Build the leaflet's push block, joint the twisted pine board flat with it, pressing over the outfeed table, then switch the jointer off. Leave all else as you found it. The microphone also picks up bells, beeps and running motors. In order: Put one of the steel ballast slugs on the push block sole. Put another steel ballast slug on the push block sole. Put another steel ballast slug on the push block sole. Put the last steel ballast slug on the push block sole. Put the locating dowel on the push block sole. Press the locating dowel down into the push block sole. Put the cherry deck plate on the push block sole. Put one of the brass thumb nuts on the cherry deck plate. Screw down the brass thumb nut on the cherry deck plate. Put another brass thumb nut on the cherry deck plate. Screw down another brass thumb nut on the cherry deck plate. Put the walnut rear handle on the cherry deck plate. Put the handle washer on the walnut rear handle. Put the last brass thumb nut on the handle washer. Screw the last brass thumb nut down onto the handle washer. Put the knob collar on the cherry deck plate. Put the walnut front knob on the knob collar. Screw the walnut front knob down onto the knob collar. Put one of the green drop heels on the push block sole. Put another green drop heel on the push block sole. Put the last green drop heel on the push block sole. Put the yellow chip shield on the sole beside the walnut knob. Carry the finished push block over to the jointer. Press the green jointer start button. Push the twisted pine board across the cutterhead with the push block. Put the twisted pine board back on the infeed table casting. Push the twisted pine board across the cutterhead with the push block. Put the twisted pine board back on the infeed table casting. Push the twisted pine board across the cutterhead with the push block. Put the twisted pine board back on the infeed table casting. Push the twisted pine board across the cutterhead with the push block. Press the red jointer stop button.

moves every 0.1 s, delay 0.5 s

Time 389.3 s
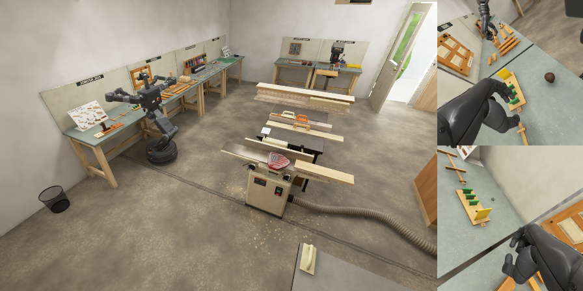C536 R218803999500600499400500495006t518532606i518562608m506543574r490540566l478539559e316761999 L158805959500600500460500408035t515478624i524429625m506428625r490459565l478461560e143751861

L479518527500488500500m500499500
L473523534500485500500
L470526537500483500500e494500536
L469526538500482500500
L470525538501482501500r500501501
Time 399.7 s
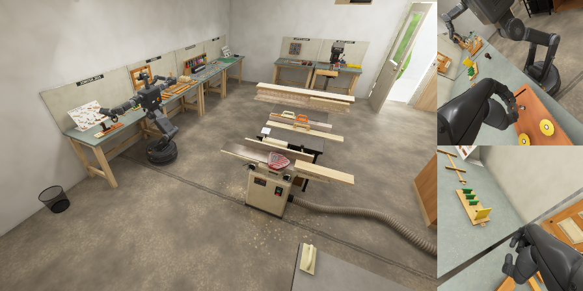C536 R218803999500600499400500495006t518532606i518562608m506543574r490540566l478539559e316761999 L142833849500600501439501421019t516471624i524439625m506437625r490457556l478458551e193770806

L499500501
L498500502
hold
L498500501
hold
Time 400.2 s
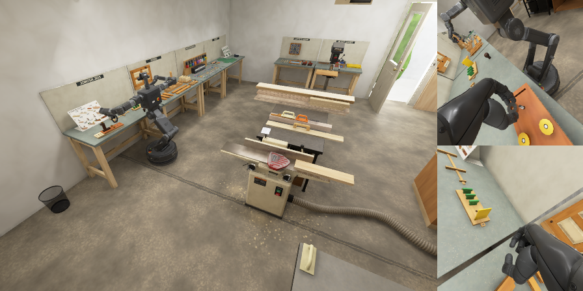C536 R218803999500600499400500495006t518532606i518562608m506543574r490540566l478539559e316761999 L142832849500600500439500421019t515472625i524439626m506436625r490457556l478458551e193770806

hold
hold
L500500500
L502502500
L504503500
L504504499
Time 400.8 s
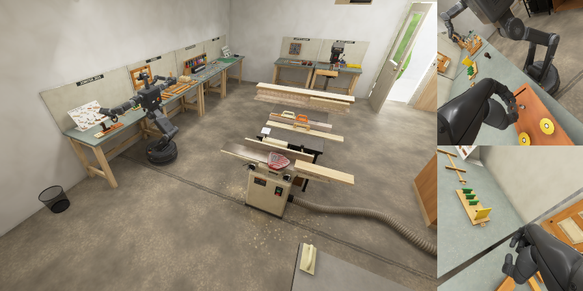C536 R218803999500600499400500495006t518532606i518562608m506543574r490540566l478539559e316761999 L142833849500600500439500421019t515472625i524439626m506436625r490457556l478458551e193770806

L504504499
L503504499
L503503500
L502504500
L501505500
L500505500
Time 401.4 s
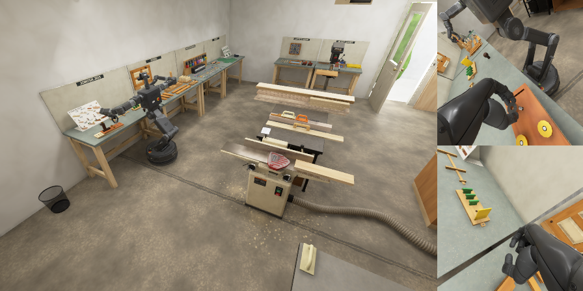C536 R218803999500600499400500495006t518532606i518562608m506543574r490540566l478539559e316761999 L143834848500600500439500421019t515472625i524439626m506436625r490457556l478458551e194770805

L499504500
L499503500
L499503501
L499503501
L499504501
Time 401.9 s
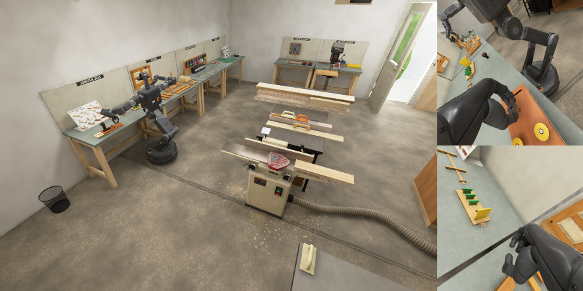C536 R218803999500600499400500495006t518532606i518562608m506543574r490540566l478539559e316761999 L145837848500600500439500421019t515472625i524439626m506436625r490457556l478458551e195770805

L499505500
L499505500
L499505500
L499505501
L499506501
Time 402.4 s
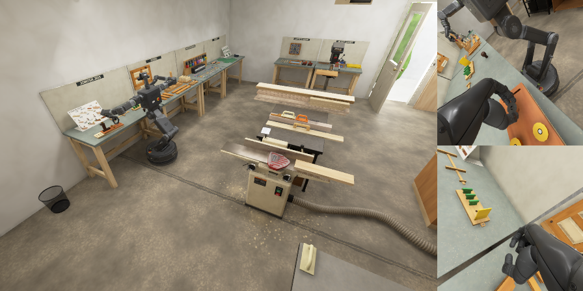C536 R218803999500600499400500495006t518532606i518562608m506543574r490540566l478539559e316761999 L145839848500600500439500421019t515472625i524439626m506436625r490457556l478458551e195770805

L499505501
L500504500
L500503500
hold
hold
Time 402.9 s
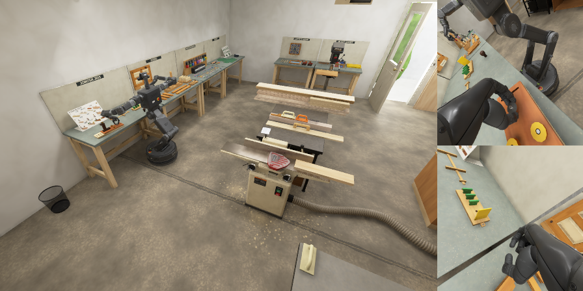C536 R218803999500600499400500495006t518532606i518562608m506543574r490540566l478539559e316761999 L145841848500600500439500421019t515472625i524439626m506436625r490457556l478458551e194770805

L499500501t501490497i499504498
Lt500496499i500502499m500502499
Lt500501500i500499500m500499500
Lm500499500
Lt500502500i500498500m500498500
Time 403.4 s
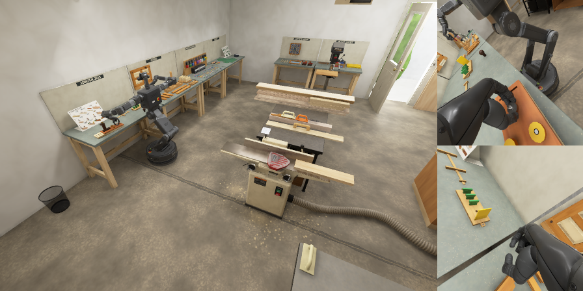C536 R218803999500600499400500495006t518532606i518562608m506543574r490540566l478539559e316761999 L145843848500600500439500421019t515472625i524439626m506436625r490457556l478458551e193770806

Lt500502500i500498500m500498500
Lt500505500i500495500m500496500
Lt500506500i500492500m500495500r500500503l500501501
Li500494500m500497500r500502506l501502505
Lt500503500r500504505l501502504
Lt501500500r500502505l501502504
Lt500499500r500499503l500501505
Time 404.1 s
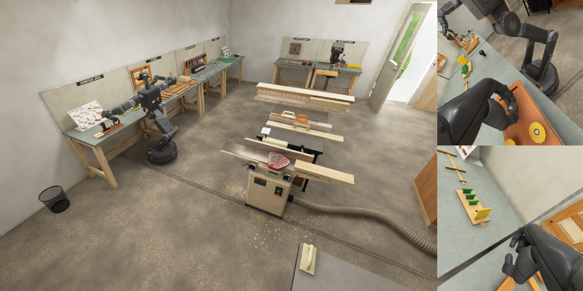C536 R218803999500600499400500495006t518532606i518562608m506543574r490540566l478539559e316761999 L145843848500600500439500421024t515474625i524436626m506434625r490457556l478458551e193770806

Lr500499503
Lt500498500r500500502
hold
L499498500r500501501
L499494500
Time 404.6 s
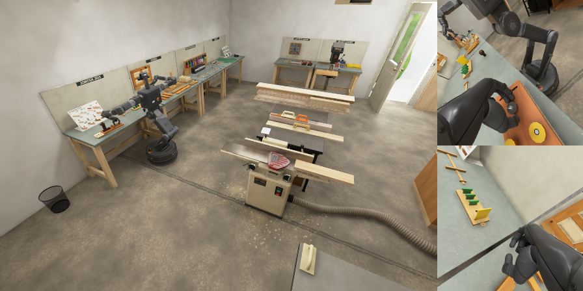C536 R218803999500600499400500495006t518532606i518562608m506543574r490540566l478539559e316761999 L145843848500600500439500421035t515479625i524430626m506430625r490460562l479461555e193770806

L499487500t500499500
L500480501
L499478501
L499480501t500501500i500499500m500499500
L503487509500501500500t500507500i500493500m500493500
